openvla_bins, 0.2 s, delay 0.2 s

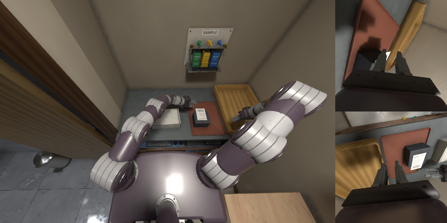R 462 54 753, -21 37 90, -98 -3 -22, 24. L 218 -60 932, 85 14 51, 44 -70 -56, 28. Base. Camera 1713, 0 -55 -83

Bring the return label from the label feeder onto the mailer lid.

128 128 128 128 128 128 65 132 134 135 129 128 129 76 128 128 128
